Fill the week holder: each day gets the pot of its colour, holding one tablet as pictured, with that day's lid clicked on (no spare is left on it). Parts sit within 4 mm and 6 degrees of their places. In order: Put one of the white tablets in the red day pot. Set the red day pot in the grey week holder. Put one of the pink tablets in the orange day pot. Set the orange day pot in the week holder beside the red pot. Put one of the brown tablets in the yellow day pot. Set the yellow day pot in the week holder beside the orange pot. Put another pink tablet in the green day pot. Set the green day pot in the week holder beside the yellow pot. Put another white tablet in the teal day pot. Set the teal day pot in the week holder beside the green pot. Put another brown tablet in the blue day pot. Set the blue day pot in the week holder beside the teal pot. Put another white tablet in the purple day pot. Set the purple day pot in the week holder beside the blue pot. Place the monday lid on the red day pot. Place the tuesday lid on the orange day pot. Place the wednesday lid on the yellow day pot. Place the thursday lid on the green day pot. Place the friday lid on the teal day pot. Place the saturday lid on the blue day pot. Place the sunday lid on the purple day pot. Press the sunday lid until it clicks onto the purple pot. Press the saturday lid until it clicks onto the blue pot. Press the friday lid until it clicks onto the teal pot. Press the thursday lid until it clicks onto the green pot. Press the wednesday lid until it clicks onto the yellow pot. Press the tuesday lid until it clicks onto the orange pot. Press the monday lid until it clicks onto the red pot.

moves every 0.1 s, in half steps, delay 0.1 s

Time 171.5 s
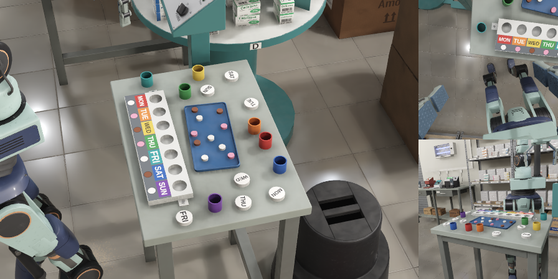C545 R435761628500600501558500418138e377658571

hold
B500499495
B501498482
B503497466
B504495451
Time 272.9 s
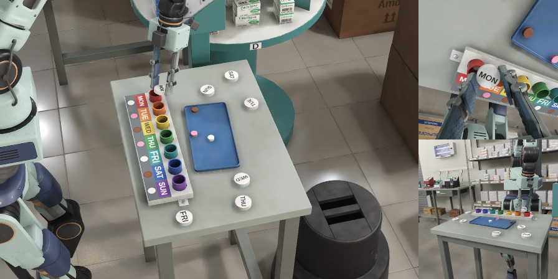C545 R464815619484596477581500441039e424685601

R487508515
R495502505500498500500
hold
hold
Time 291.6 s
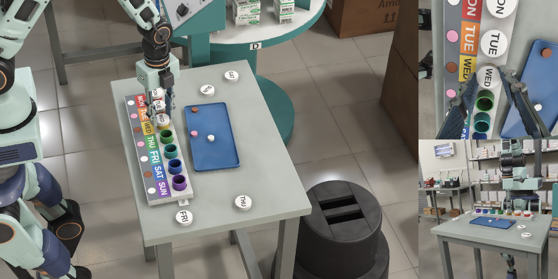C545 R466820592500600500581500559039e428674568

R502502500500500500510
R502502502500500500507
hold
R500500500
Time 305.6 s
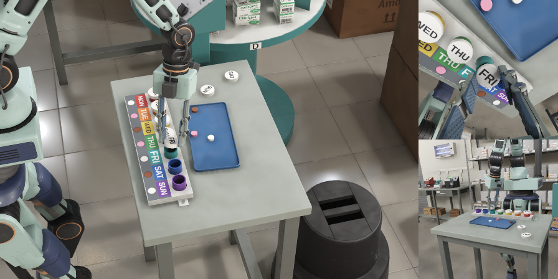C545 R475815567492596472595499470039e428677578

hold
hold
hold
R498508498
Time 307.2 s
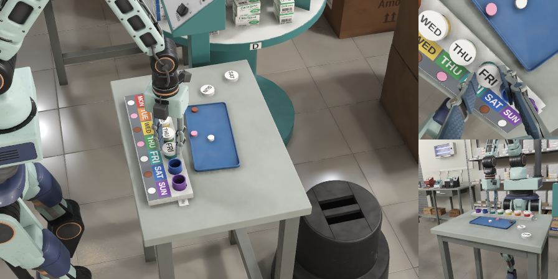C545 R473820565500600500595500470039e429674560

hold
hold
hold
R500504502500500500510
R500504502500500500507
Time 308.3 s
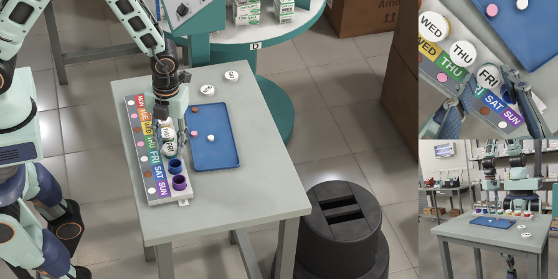C545 R473820565500600500595500470046e429674560

R523468542
R537476570500500500507
R545484587
R548490592
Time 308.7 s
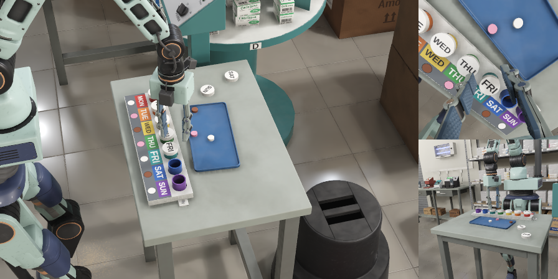C545 R478814574500600500595500470049e427673564

R546496591
R548500592500500500500
R548502592
R548504592500498498500
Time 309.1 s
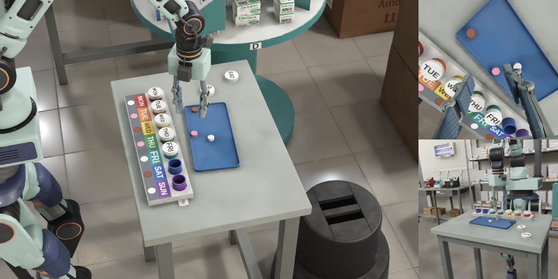C545 R488813594499600500595501470053e432678574

R548504592
R548506590
R548510592
R548512594
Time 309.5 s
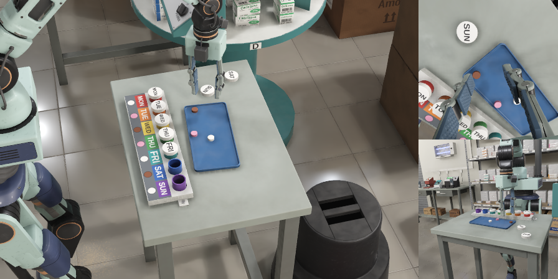C545 R498813614500600499596500471053e438687584

R546514592
R546516592
R545522587500498498500
R541528579
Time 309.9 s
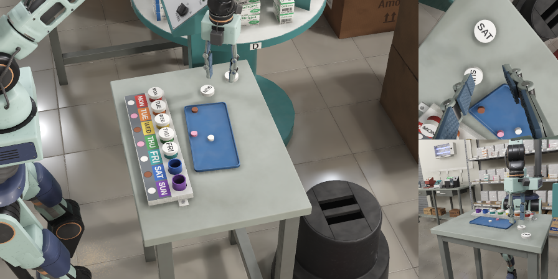C545 R508816634499600499596501471053e444701595

R528530557
R517526533
R509514512
hold
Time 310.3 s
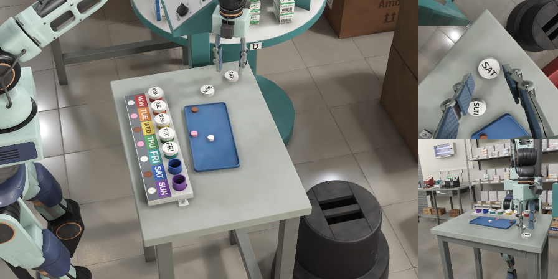C545 R514822646499600499596500471053e448717602

hold
R500498500502500500500
R500500500
R502510500
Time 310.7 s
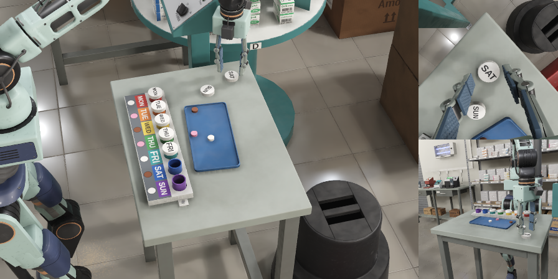C545 R514823647500600500596500471053e448717602

R504518499
R502522500
R500522500
R500514500
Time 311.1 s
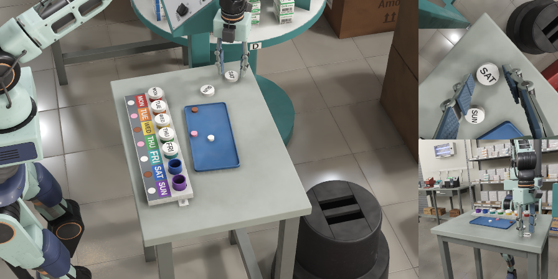C545 R515826647500600500596500471053e449719602

hold
hold
R500498500500500500478
R500500500
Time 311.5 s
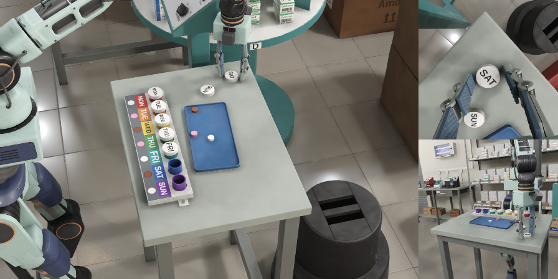C545 R515828647500600500596500471053e449720602

hold
hold
hold
hold
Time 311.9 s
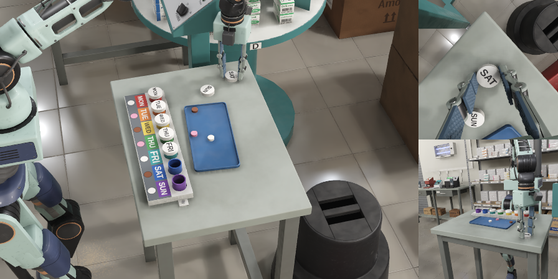C545 R515828647500600500596500471039e449720602

hold
hold
R492488481498500500500
R483476459496498501500
R473466432494498501500
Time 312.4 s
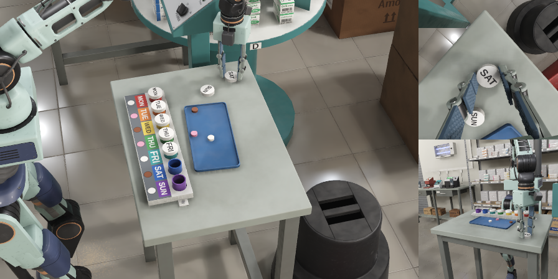C545 R514827645500600499596500471039e449718602

R463466414493496504500
R459468404491496504500
R459472402491498504500
R459476400491498504500e473442471
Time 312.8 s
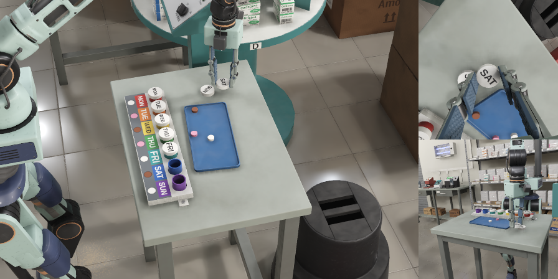C545 R507820628499600495597499474039e445702595

R461478402491498504500
R459480404491496504500
R459480402491496504500
R459482400491498504500
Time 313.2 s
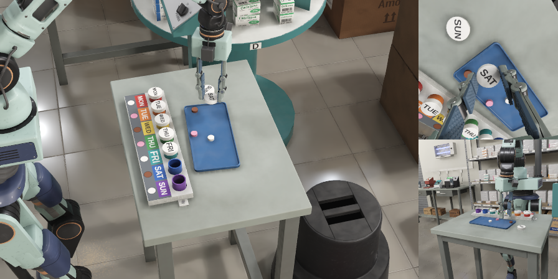C545 R499815607498599488597500476039e439690587

R459484402491498504500
R459488400489496504500
R459490402490496502500
R459492400490498502500
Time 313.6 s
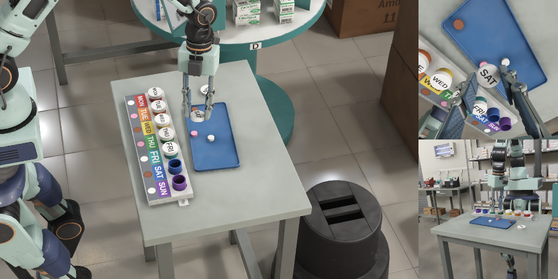C545 R490812586496598482598500479039e433681580

R459496400491498504500
R459506404491496504500
R463514412490496502500
R473520438
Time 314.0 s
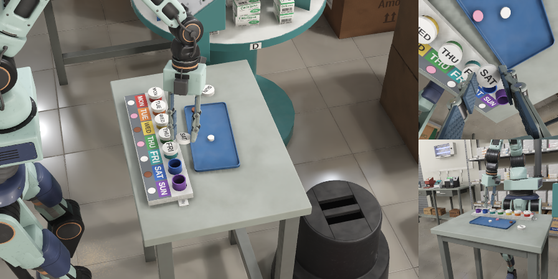C545 R481812564495597476598500481039e429676573

R485524466496500501500
R495518485496500501500
hold
hold
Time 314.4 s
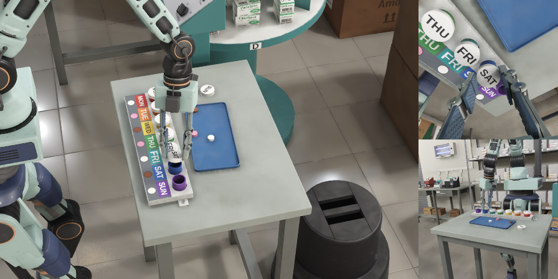C545 R477816555495596472598500482039e430677572

hold
R500506500
R500512500
R499510496
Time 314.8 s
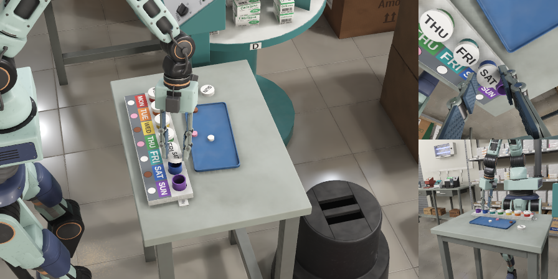C545 R477816555495596472598500482039e431677573

R498504492
R498500490
R498500492504500499500
R497504495516500499500
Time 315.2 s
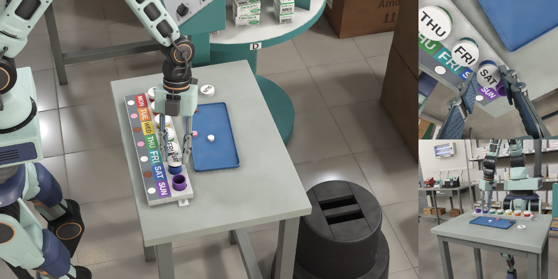C545 R477818554495596472598500482039e431678572

R497506495530500496500
R496508493538500494500
R497508495538500494500
R499508496523500495500
